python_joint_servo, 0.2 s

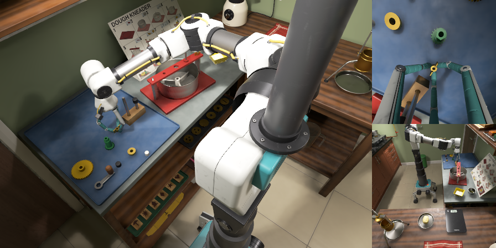R joints 79 23 -98 91 78 -77 65, 595 -34 858, 0 1 -100, 100 9 0, 17, tips 0 -15 200, 13 8 200, -13 8 199. Torso joints 424. Base. Camera -73 263 1677, 43 -47 -78, -77 -63 -5
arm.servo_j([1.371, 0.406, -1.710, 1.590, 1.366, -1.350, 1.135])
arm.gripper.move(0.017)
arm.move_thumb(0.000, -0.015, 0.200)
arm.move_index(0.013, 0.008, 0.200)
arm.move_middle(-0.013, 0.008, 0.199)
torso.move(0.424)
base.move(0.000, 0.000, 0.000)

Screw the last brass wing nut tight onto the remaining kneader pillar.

arm.gripper.move(0.000)
arm.move_thumb(0.000, -0.009, 0.198)
arm.move_index(0.006, 0.003, 0.197)
arm.move_middle(-0.007, 0.004, 0.197)
